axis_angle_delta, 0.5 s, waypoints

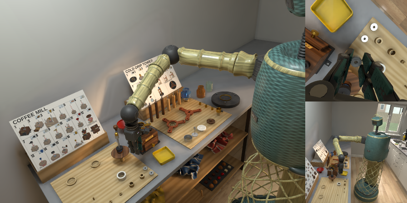R 763 -76 137, 0 -1 -100, 44 90 -1, 23. Base. Camera 585 813 968, 6 -85 -52, -99 0 -11

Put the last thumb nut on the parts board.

position: 0.0 0.0 -9.0; rotation: 0.01 -0.02 -1.00 20.6; gripper: 1.9
base: 0.0 0.0 0.0
